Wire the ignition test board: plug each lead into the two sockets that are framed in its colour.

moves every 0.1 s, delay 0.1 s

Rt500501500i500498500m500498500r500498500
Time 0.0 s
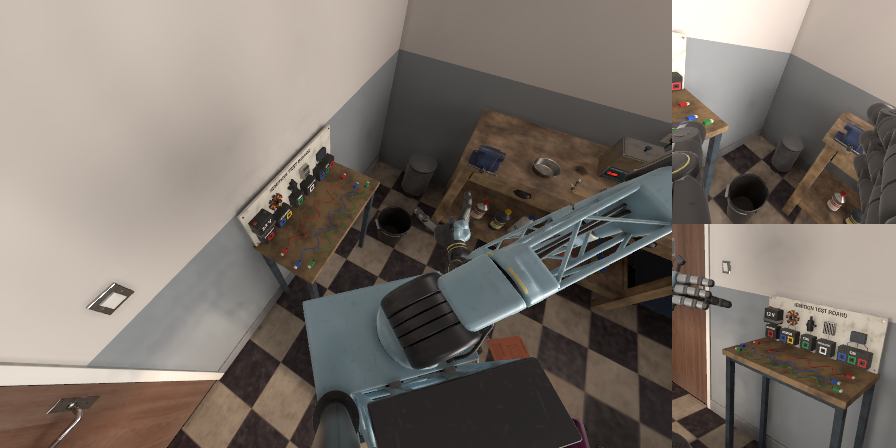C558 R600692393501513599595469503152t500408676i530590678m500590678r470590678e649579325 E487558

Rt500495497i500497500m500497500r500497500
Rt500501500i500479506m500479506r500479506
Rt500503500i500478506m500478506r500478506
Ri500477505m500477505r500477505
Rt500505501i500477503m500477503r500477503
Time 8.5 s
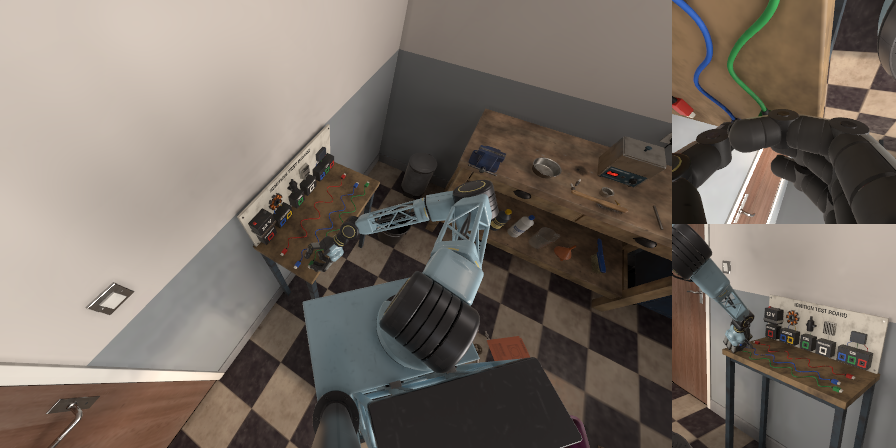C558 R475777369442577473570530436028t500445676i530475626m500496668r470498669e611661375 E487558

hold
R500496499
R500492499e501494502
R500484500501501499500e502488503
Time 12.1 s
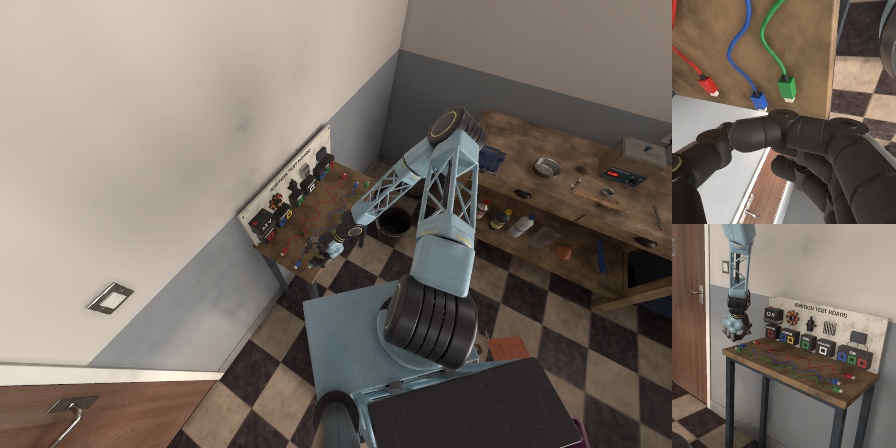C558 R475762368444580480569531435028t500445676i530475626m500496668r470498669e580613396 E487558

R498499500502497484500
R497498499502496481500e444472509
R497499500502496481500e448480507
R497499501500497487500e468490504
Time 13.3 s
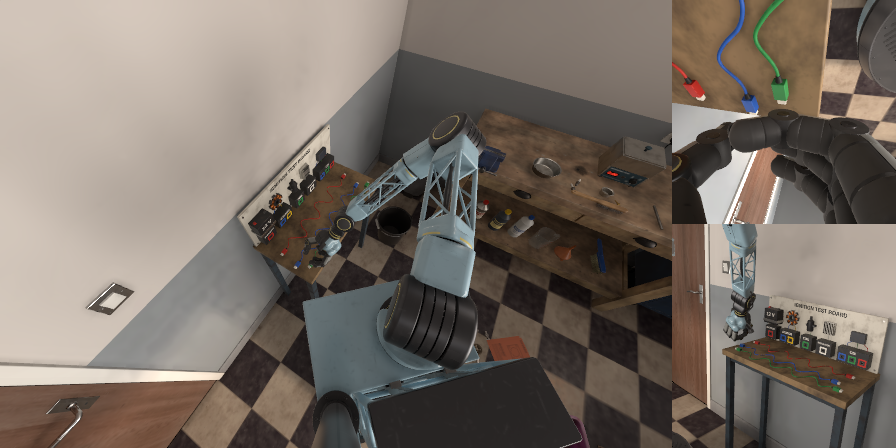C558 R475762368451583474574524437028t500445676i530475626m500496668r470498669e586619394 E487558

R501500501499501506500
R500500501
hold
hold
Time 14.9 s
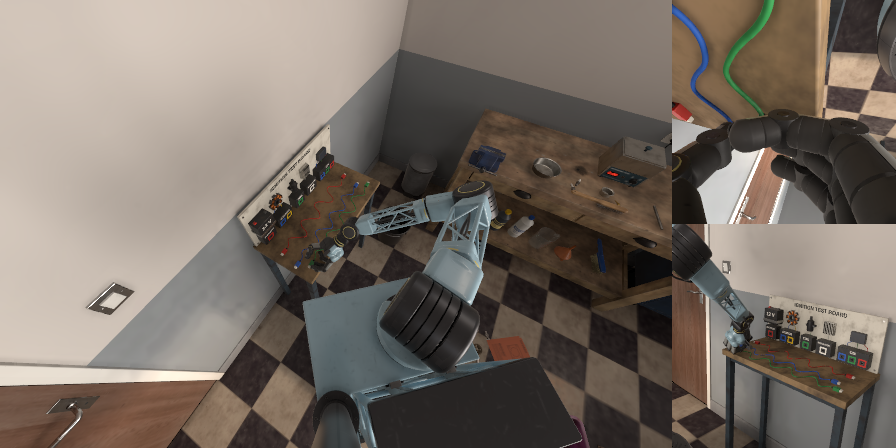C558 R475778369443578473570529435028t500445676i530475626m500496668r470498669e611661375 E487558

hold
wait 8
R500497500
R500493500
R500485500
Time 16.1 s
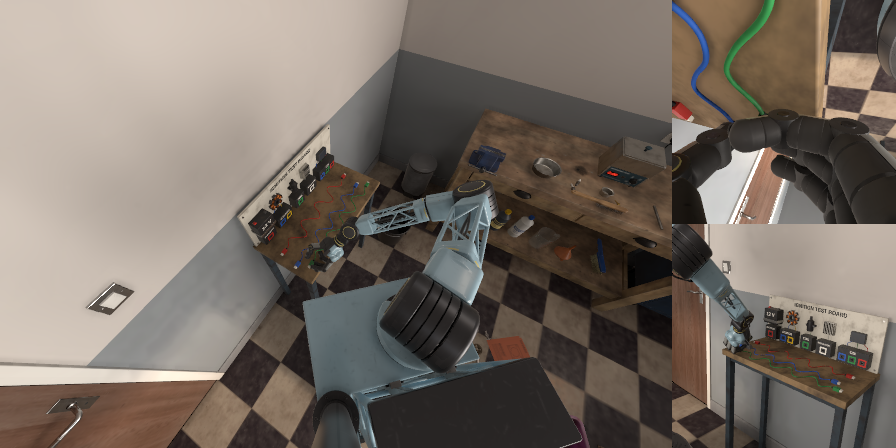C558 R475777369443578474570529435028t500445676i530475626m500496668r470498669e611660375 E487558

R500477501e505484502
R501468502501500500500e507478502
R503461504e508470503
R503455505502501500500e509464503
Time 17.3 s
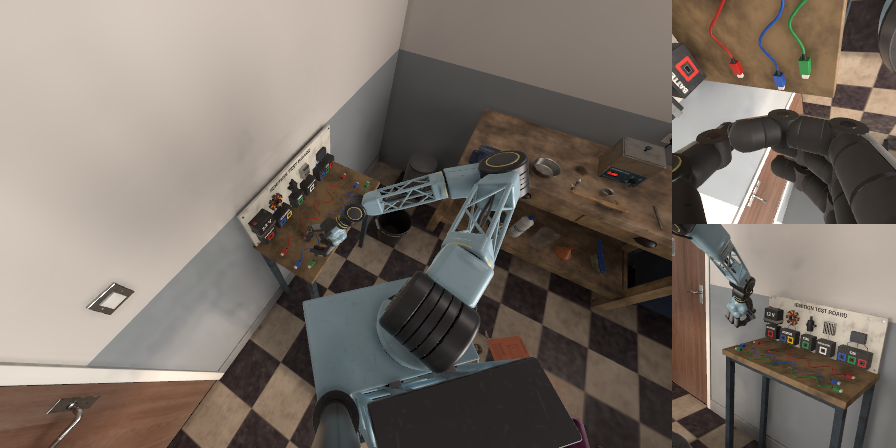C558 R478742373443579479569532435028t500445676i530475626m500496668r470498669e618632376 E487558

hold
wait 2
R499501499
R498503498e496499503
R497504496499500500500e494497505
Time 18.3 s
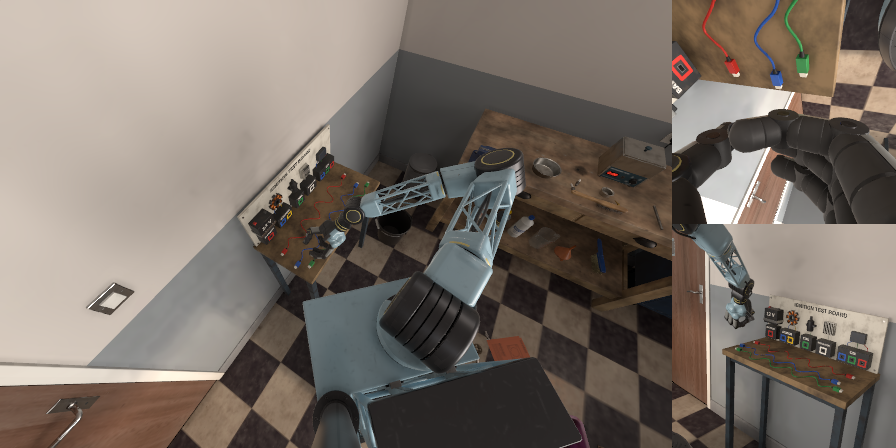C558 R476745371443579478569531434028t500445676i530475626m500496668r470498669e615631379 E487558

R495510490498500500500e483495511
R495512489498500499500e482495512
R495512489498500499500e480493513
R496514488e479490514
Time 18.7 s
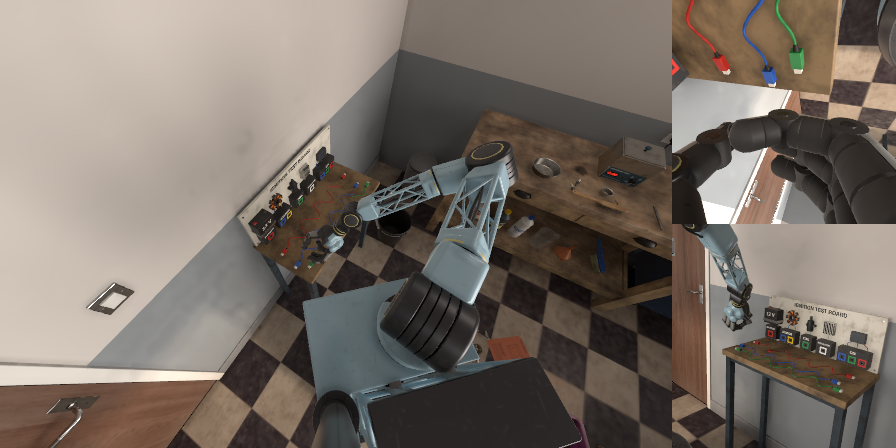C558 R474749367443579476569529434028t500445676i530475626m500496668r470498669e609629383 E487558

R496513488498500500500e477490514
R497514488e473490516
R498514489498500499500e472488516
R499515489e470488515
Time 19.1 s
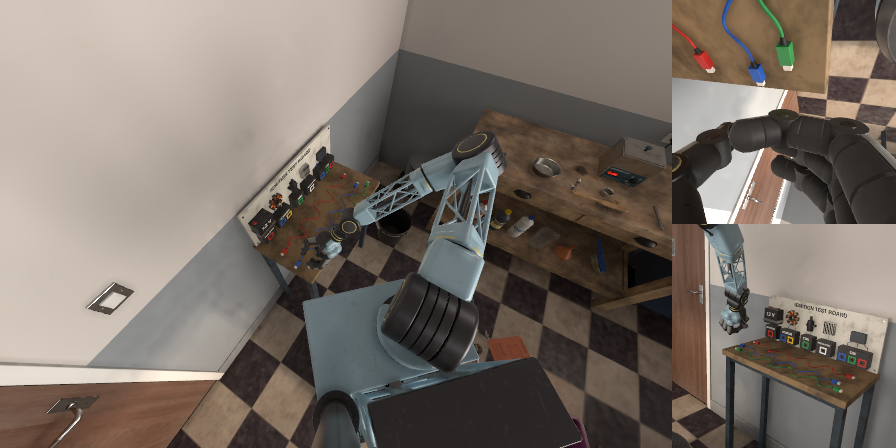C558 R472754362444578474569528434028t500445676i530475626m500496668r470498669e599625389 E487558

R500515489498500499500e470491514
R501514489498499499500e469490513
R502514491
R502513492499500498500e463485512
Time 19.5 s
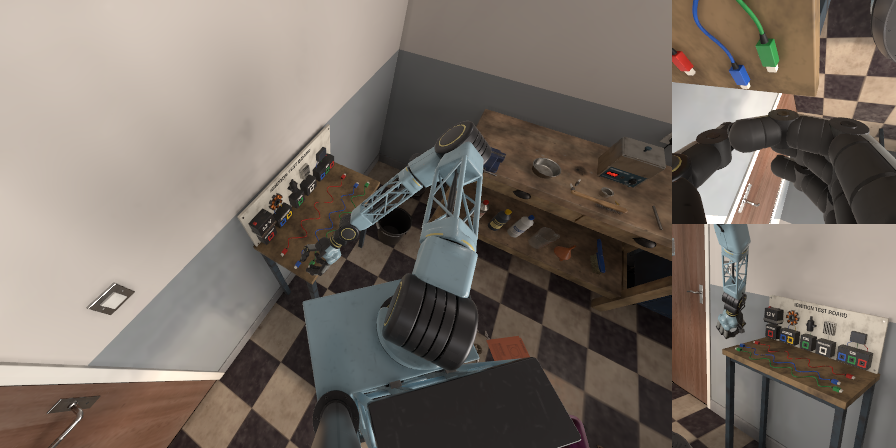C558 R472762357445578472570525433028t500445676i530475626m500496668r470498669e587623394 E487558

R504512493e458482514
R503510495e457483512
R504510496e462486509
R506509498500500499500e461488507
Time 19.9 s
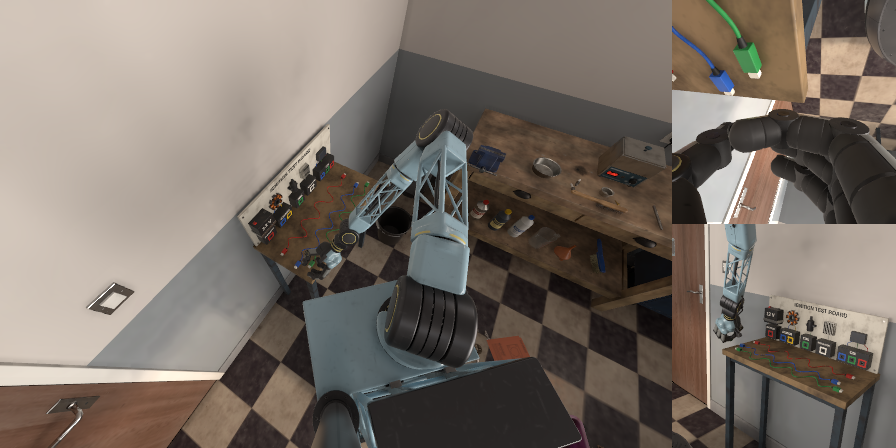C558 R474766354446579471570523433028t500445676i530475626m500496668r470498669e573616399 E487558

R506507500e461486506
R505506502e460485505
R506504504e459486503
R506503505e462485502
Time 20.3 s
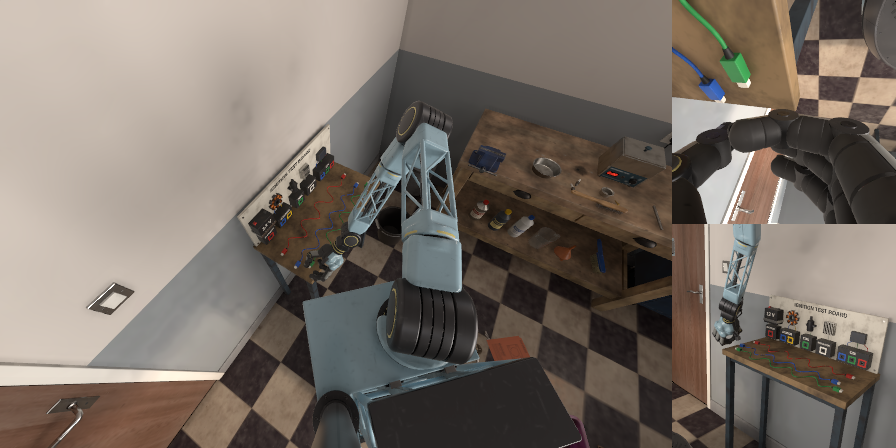C558 R476769354446579471570523433028t500445676i530475626m500496668r470498669e557611401 E487558

R505501506e462487500
R503500507e462488499
R503499508501500500500e463488498
R502496510e466486497
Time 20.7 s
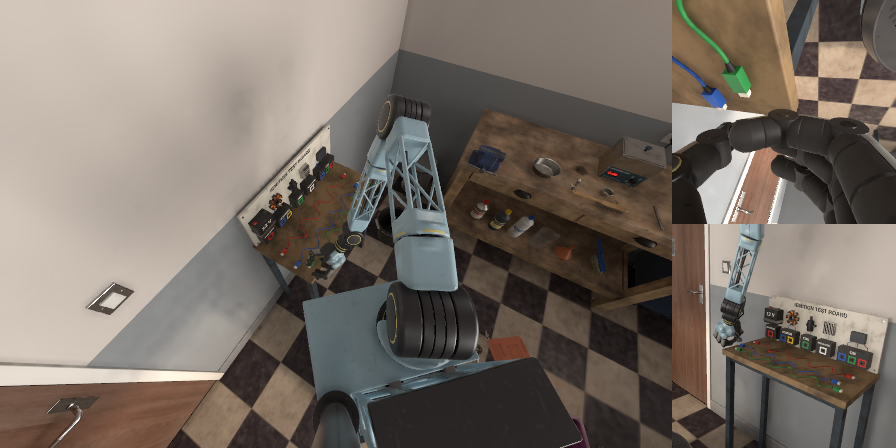C558 R478769357446579471570523433028t500445676i530475626m500496668r470498669e541605401 E487558

R502495510501499501500e467487496
R501495511501499501500e467489495
R500494511501499501500e471488495
R499493511501500501500e472490494
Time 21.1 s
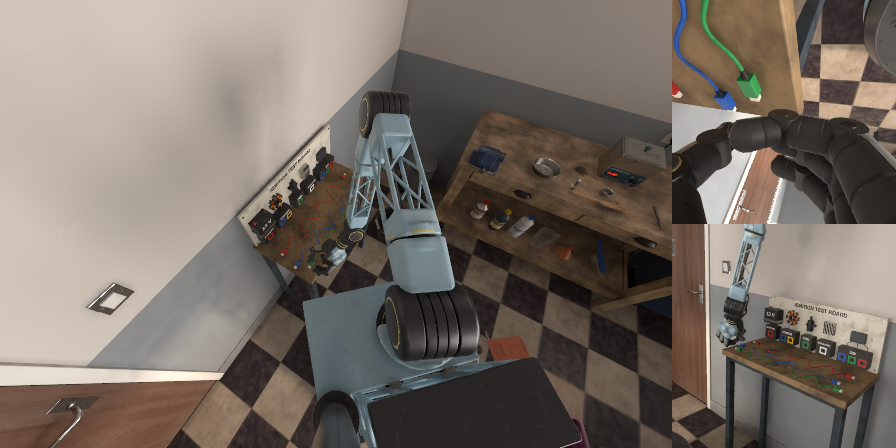C558 R479768361446579471571525434028t500445676i530475626m500496668r470498669e528600400 E487558

R499492510501500501500e475489494
R499492510501500501500e477490494
R498491509501499501500e477491493
R498492508501499501500e478493493
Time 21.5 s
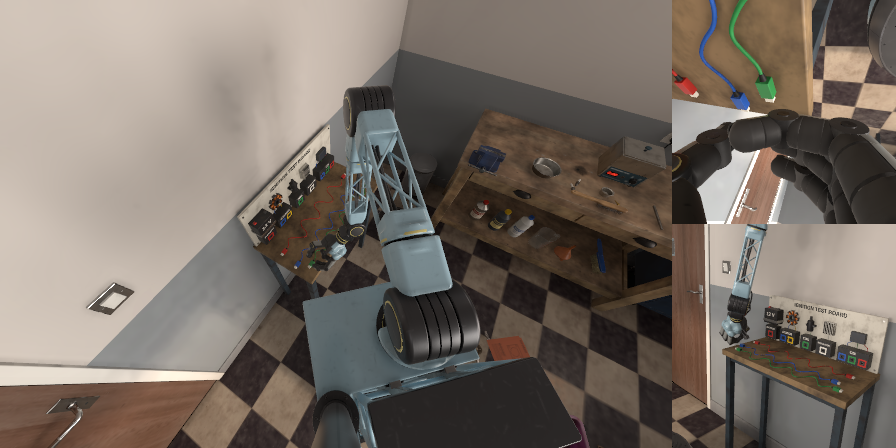C558 R478765365445579472570526434028t500445676i530475626m500496668r470498669e518596397 E487558

R497493508501499501500e482493494
R498493508501500501500e486494495
R498494506e487495495
R498494506501500501500e490496496
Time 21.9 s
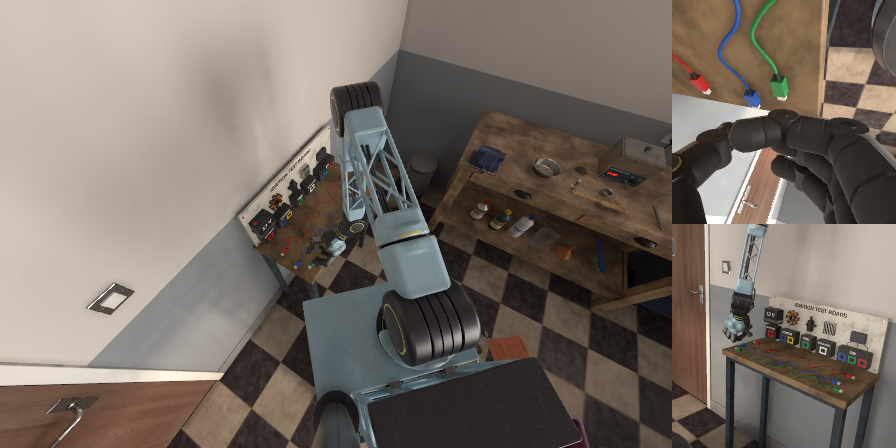C558 R477762369444578473571528435028t500445676i530475626m500496668r470498669e510593395 E487558

R498495504e490497496
R499496503
R499498502
hold
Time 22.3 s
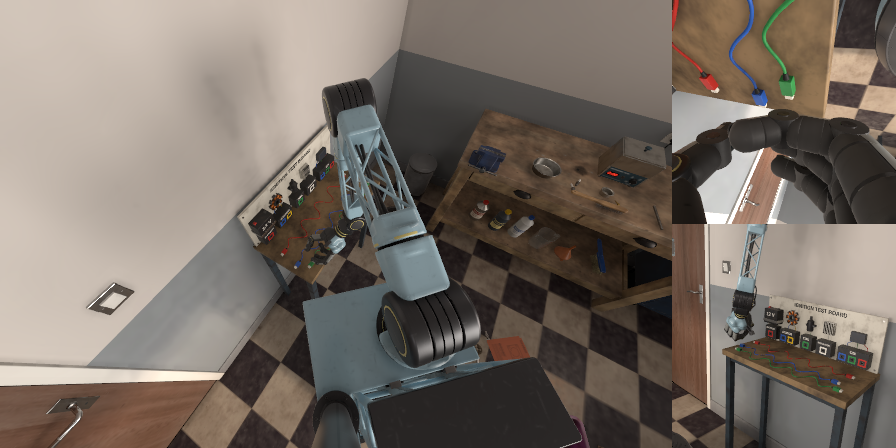C558 R477759371443578473570529435028t500445676i530475626m500496668r470498669e506591393 E487558

hold
hold
R500504499
R499510498
R498520497500499501500
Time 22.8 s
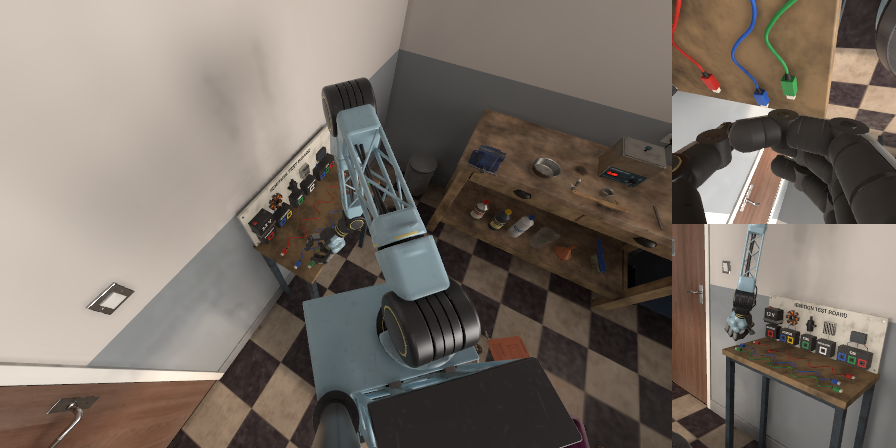C558 R476760371443578473570530435028t500445676i530475626m500496668r470498669e506591393 E487558

R497527496
R497531495
R498529496
R499525497
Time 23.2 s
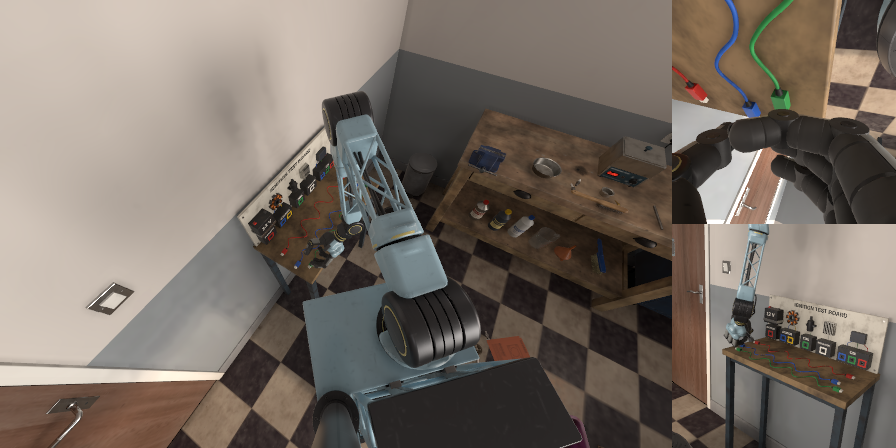C558 R475770369442577472571530436028t500445676i530475626m500496668r470498669e505601395 E487558

R500520499
R500513500
R500507500
R500502500
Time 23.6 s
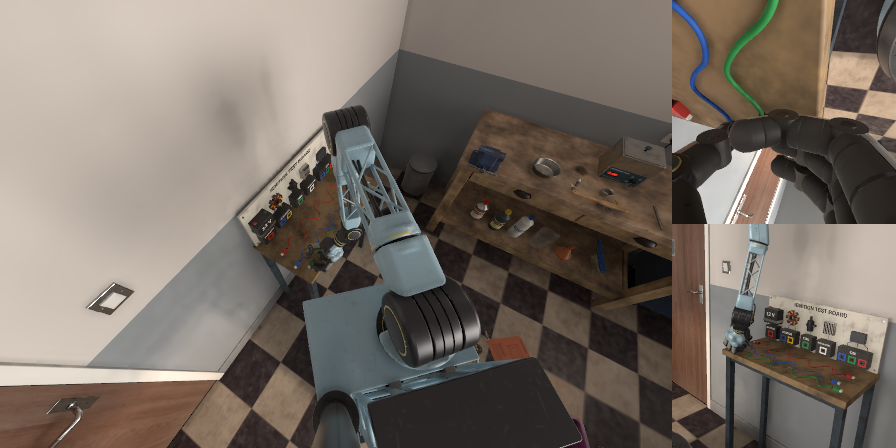C558 R475778368443577472571530436028t500445676i530475626m500496668r470498669e505610396 E487558

hold
hold
R500500500
R500502500
R500503500
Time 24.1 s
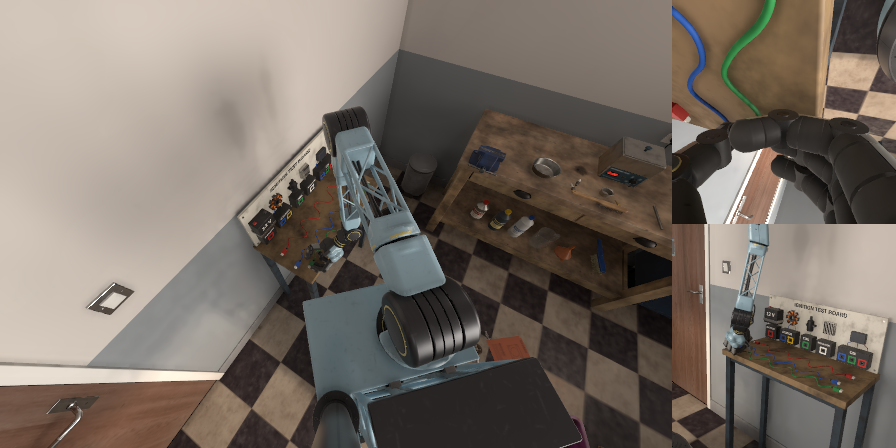C558 R475779369443577473571530436028t500445676i530475626m500496668r470498669e505611397 E487558

R500504500
R500504500500501500500
R500505499
R500504499
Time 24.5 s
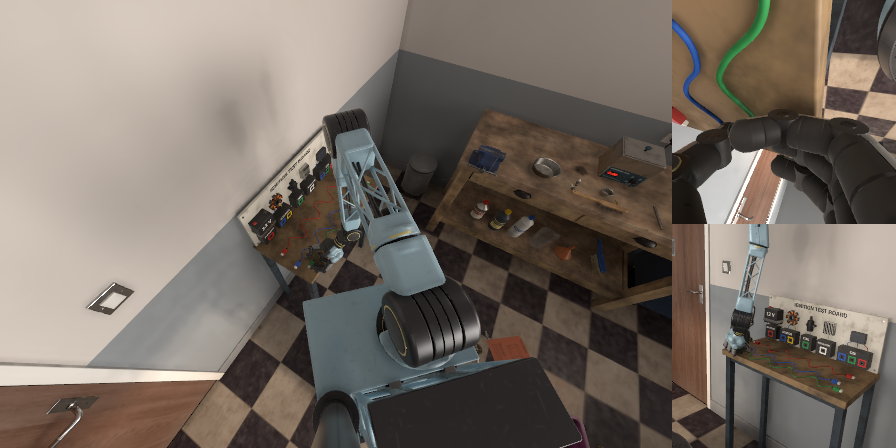C558 R475781369442577473570530436027t500445676i530475626m500496667r470498669e505612397 E487558

R500499500
Rm500504502
Rm500504502
R500500500m500501501
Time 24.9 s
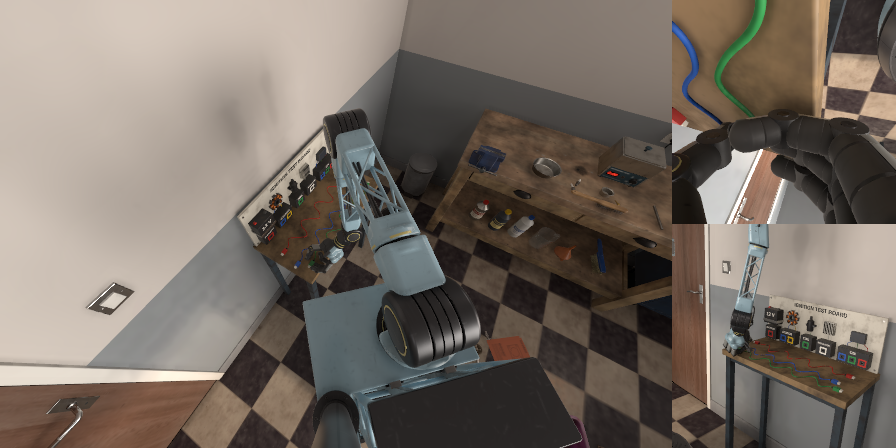C558 R475781368442577473570530435028t500445676i530475626m500496667r470498669e505612397 E487558

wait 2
Rt500512500m500500499
Rt500524501m500500499
hold
Rt500522501
R500500500t500521500m500499501
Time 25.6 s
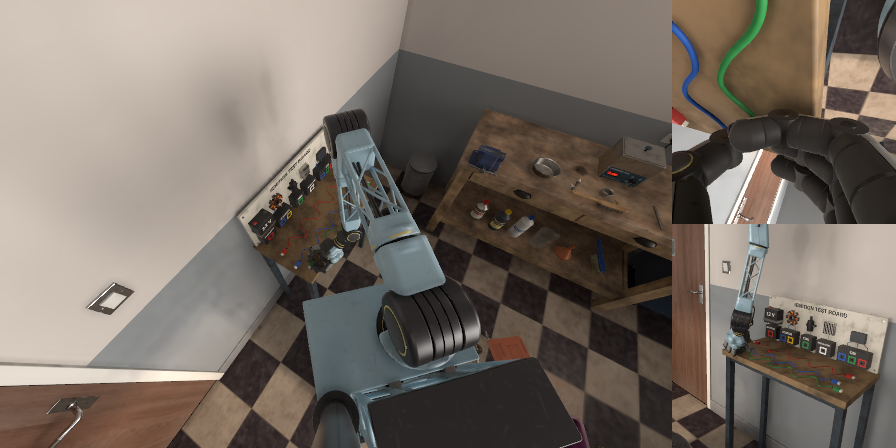C558 R475781368442577473570530435013t500460677i530475626m500497667r470498669e505613397 E487558

Rt500523498m500496500
Rt500523497m500492498
R501503498499500499500m500488495
Rm500486493
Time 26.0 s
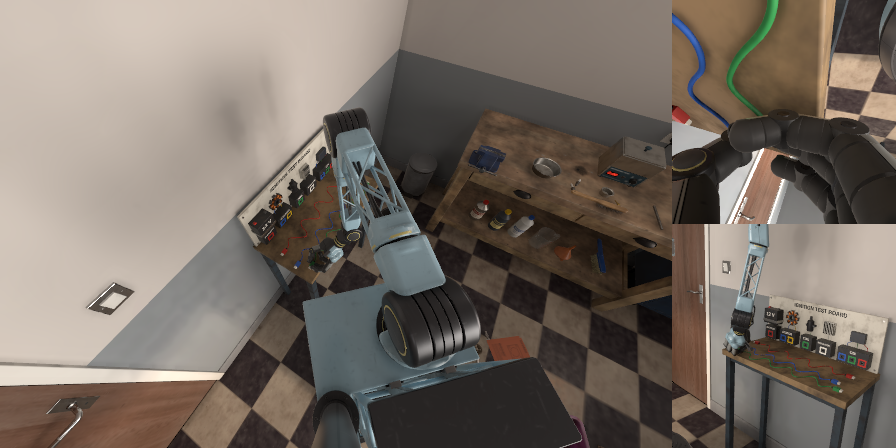C558 R474780369442577474570531436011t500466680i530475626m500501670r470498669e505612397 E487558

Rm500485491
hold
hold
R501501498
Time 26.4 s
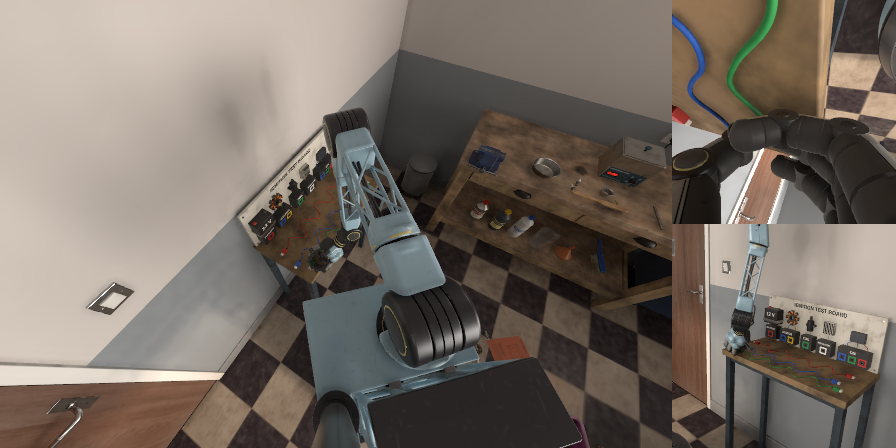C558 R474780369442577473570530435011t500466680i530475626m500501670r470498669e505612397 E487558

R501497498
R500490499500502500500
R500482502500504500500
R500476510499509500500
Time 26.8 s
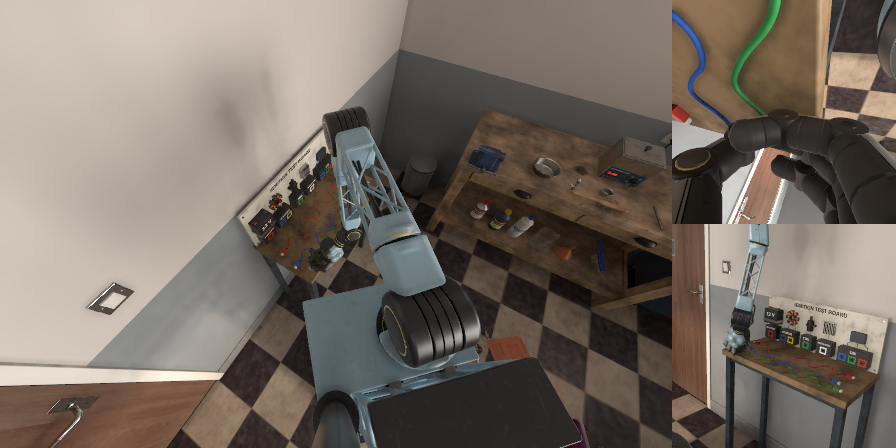C558 R475778369442577474570530435011t500469680i530475626m500503671r470498669e506610397 E487558

R500476519499515499500
R499482531499521499500
R499488540499525500500
R499492547498527500500
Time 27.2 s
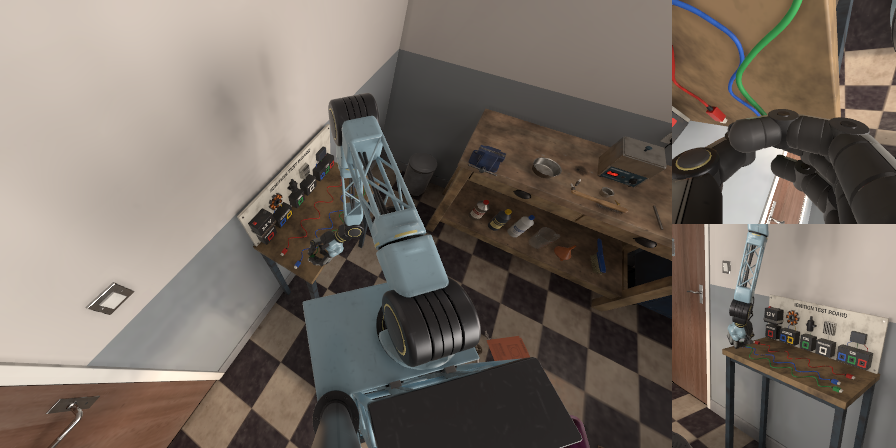C558 R474769376439578485556528422011t500469680i530475626m500503671r470498669e510601397 E487558

R499493549498528500500
R498494551499528500500
R498494551499529499500
R498494551499529499500
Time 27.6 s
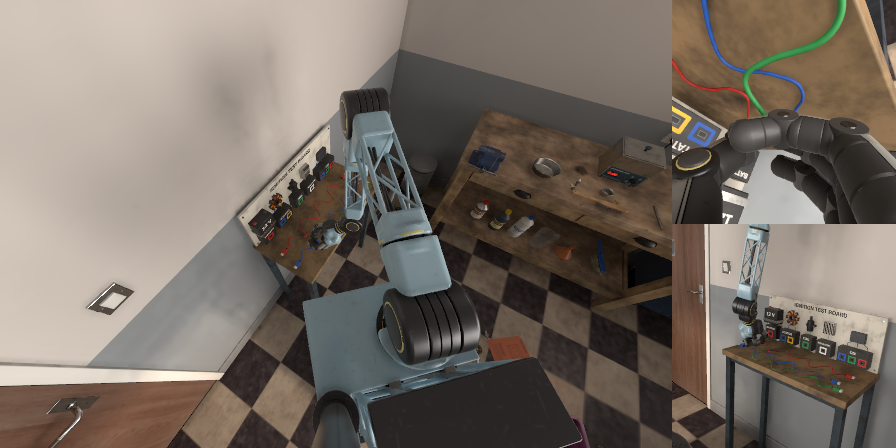C558 R473766396437578507522526406011t500469680i530475626m500503671r470498669e517597397 E487558

R497494550499529499500e497493498
R497495550500529499500
R497495551500529499500
R495496549499528499500
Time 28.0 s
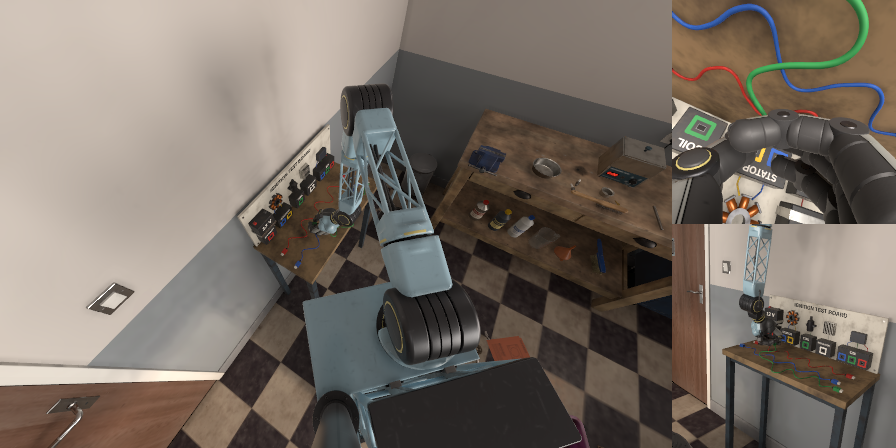C558 R472764418446579529483524404011t500469680i530475626m500503671r470498669e516595397 E487558

R492498545499527499500
R488502539500524499500
R484507531500520499500e465509491
R480511522500516499500
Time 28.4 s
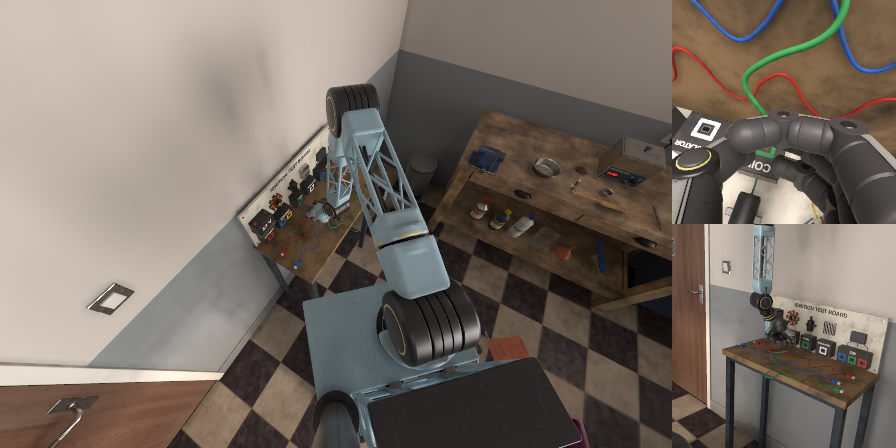C558 R470764436460580545450522416011t500469680i530475626m500503671r470498669e506594394 E487558

R480513515500512499500
R484511509500508499500
R490507505
R496503502500502500500
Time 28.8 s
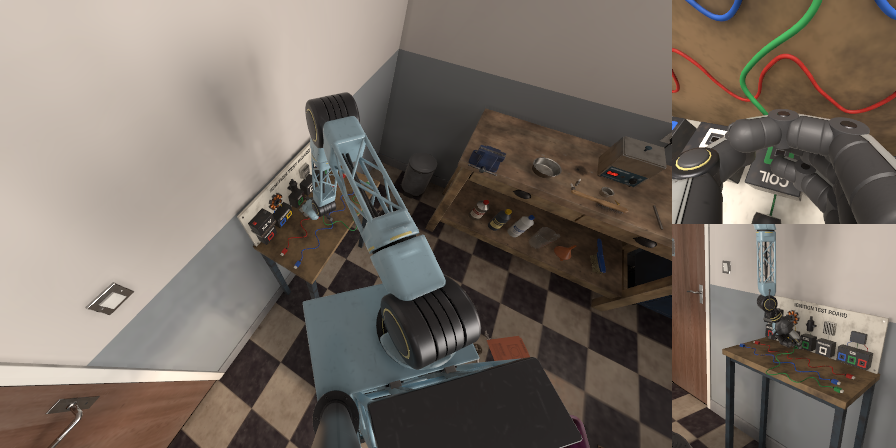C558 R463768444469580551436522426011t500469680i530475626m500503671r470498669e495599391 E487558

hold
hold
R499500500
hold
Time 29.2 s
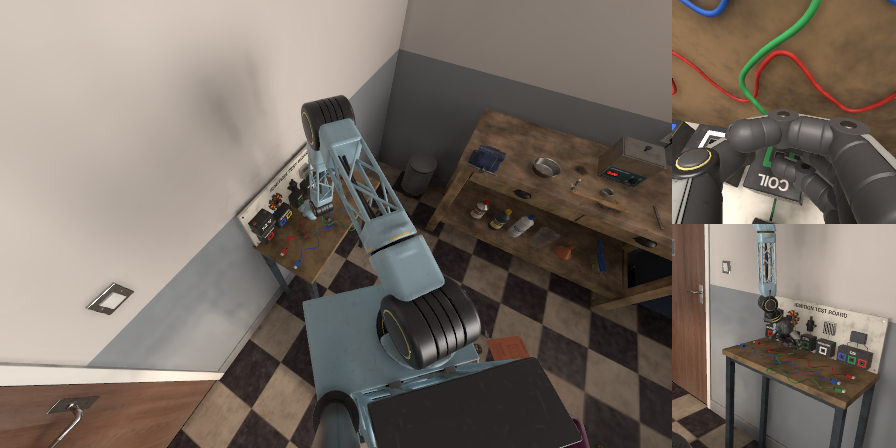C558 R461769444470580551435522428011t500469680i530475626m500503671r470498669e493600391 E487558

hold
hold
Ri500504510m500488493r500491492
Ri500506511m500483489r500488491
Ri500505511m500483490r500489491
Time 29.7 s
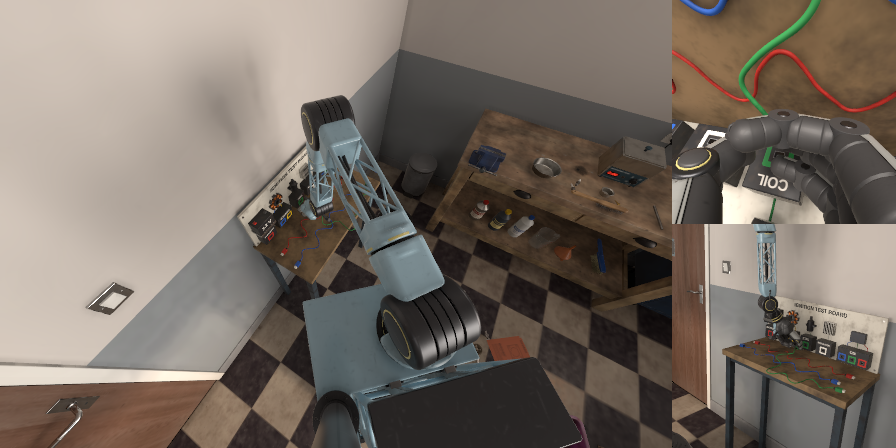C558 R461769444470580551435522428011t500469680i530475627m500504671r470497668e493600390 E487558

Ri500504509m500483490r500492492
Ri500502507r500495493
Ri500502507r500497494
Ri500502507r500498494
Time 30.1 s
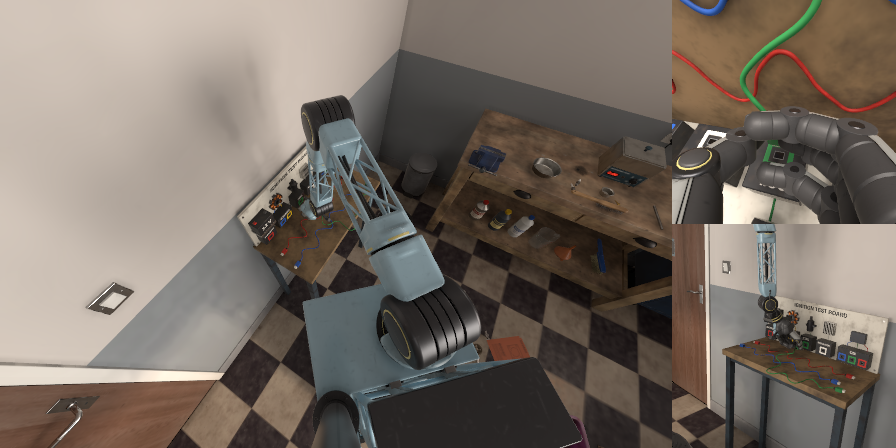C558 R461769444470580551435522428011t500470680i530481641m500504671r470484656e493600390 E487558

hold
hold
R499499502500499499500
R497499504499498499500
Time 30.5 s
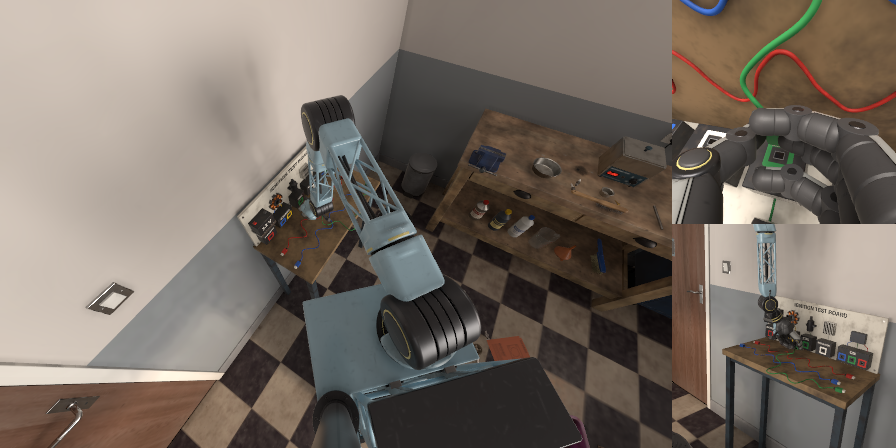C558 R461769444470580551435522428011t500470680i530482647m500504671r470482650e493600390 E487558

R494498507498496498500
R493498509498495497500
R492498510498495497500
R492498508498496498500
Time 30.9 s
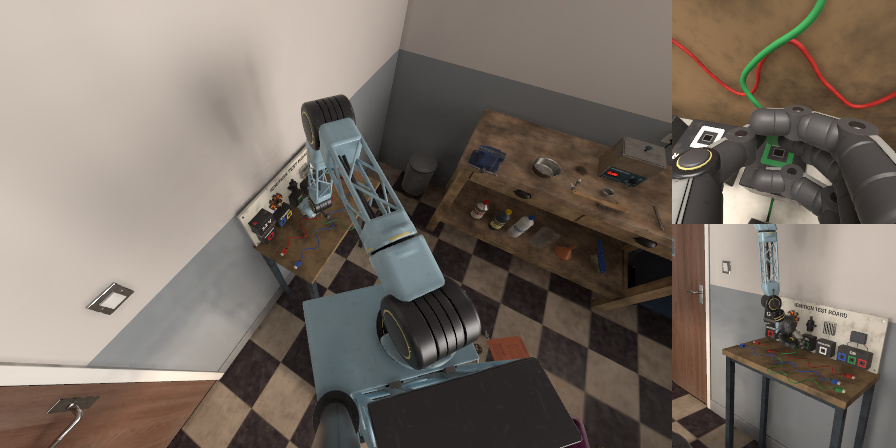C558 R459768447470582548439522424011t500470680i530483647m500504671r470482650e493599390 E487558

R494498506
R496499504
hold
hold
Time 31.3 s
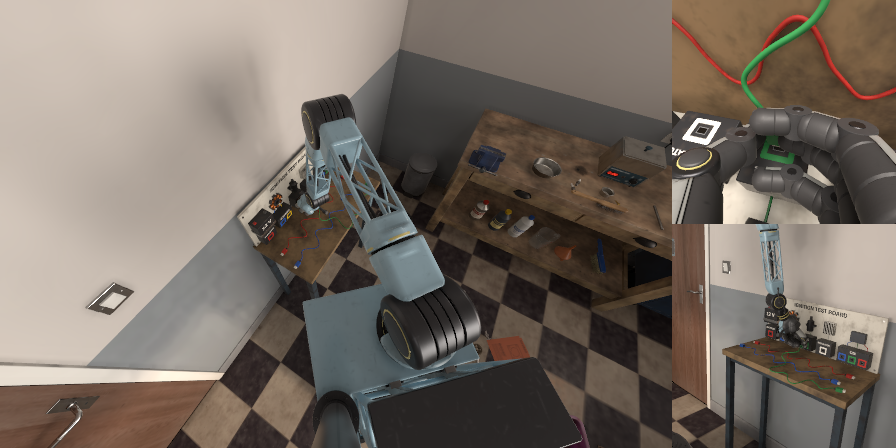C558 R457768449470584546442522422011t500470680i530483647m500504671r470482650e493599390 E487558

hold
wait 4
R499500500500499500500
hold
R498500501
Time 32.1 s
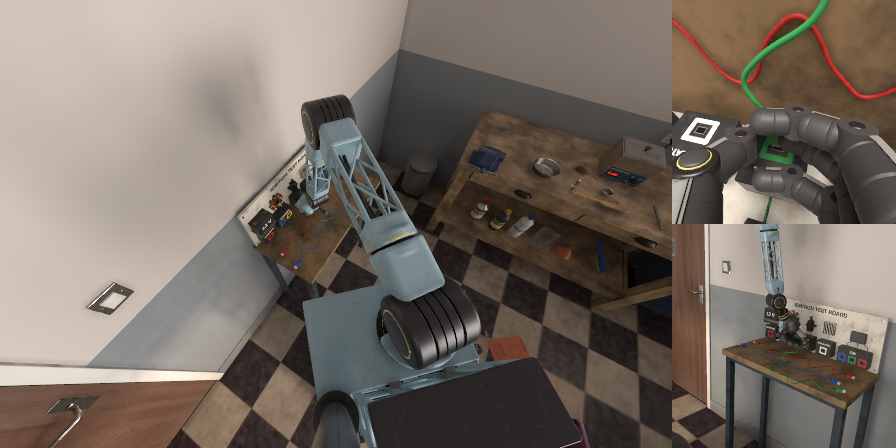C558 R456768449470584546442522421011t500470680i530483647m500504671r470482650e493599390 E487558

R498499501
R497499502
R497500502
R497500502
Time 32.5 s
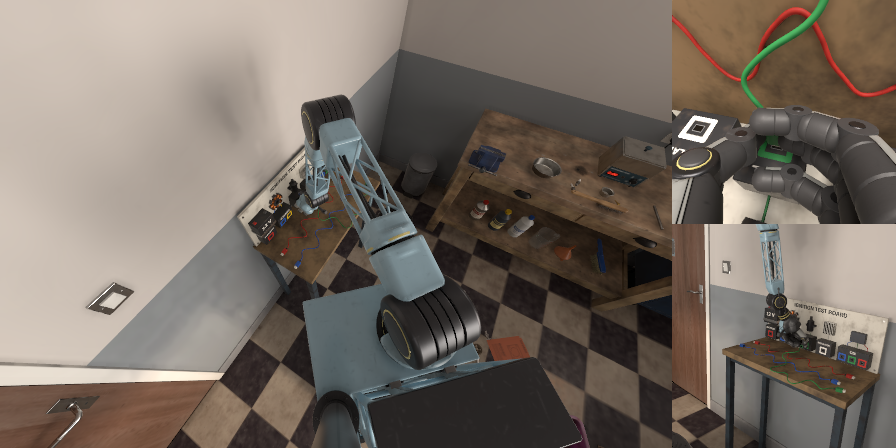C558 R456768450469584546442522421011t500470680i530483647m500504671r470482650e493599390 E487558

R497500502
R496500502
R496500503
R495500503
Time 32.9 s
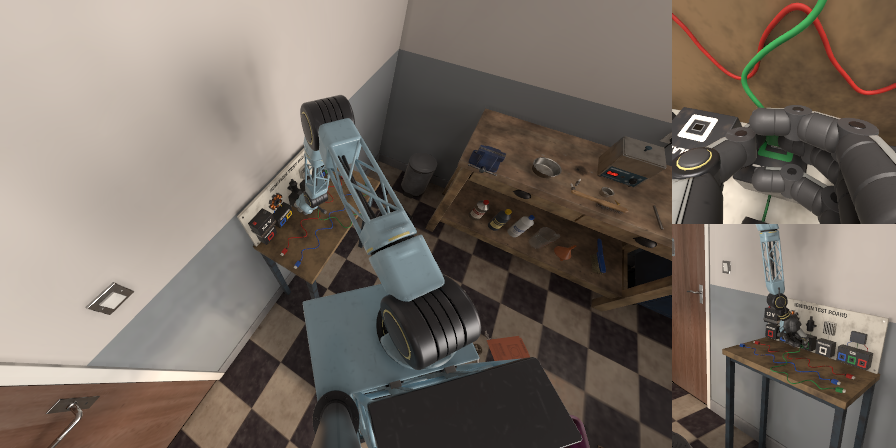C558 R455768450470584546442522421011t500470680i530483647m500504671r470482650e492599390 E487558

R494501503
R494501504
R500500500
Ri500501504m500487494r500498494
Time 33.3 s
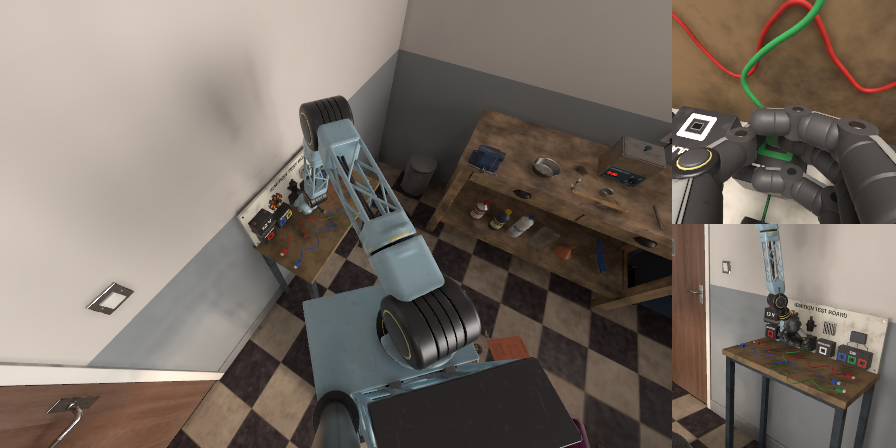C558 R454768451470584546442522421011t500470680i530483647m500504671r470482650e492599390 E487558

Rm500485492
Rm500484490r500498494
Rm500483490r500500499
hold
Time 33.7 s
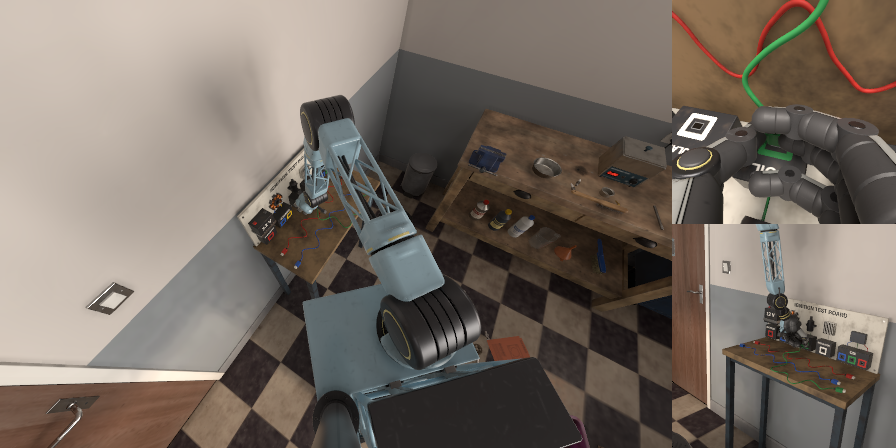C558 R455768450469583546442522421011t500470680i530484651m500504671r470480644e492599390 E487558

R499501500
R498501500
R497500501
R496500502
R495500503
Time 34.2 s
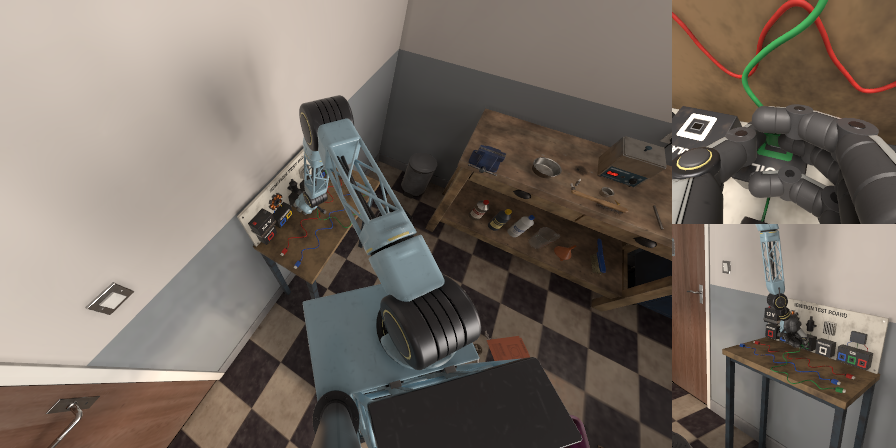C558 R454768451470584546442522421011t500470680i530484651m500504671r470480644e492599390 E487558

R494501503
R494501504
R493501504500499500500m500490496r500500501
R500501500m500486493r500500502
R500501500500500500500m500485493r500500503
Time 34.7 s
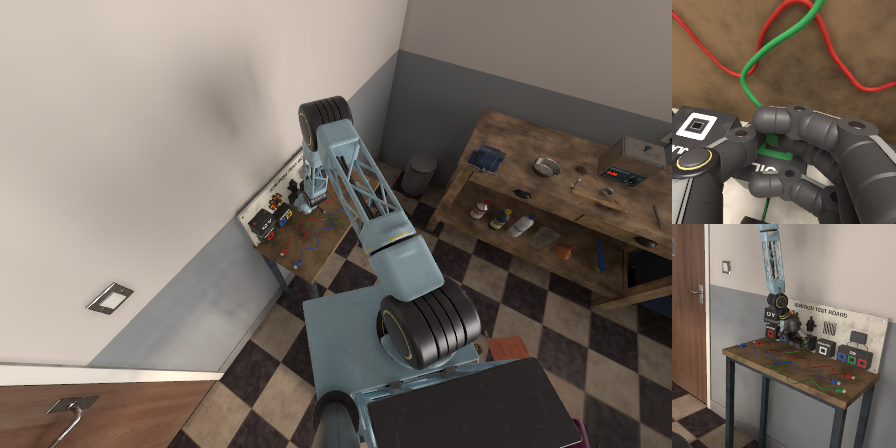C558 R454768451470584546442522421011t500470680i530484651m500504670r470480644e491599390 E487558

Rm500484491
Rm500483490r500500499
hold
hold
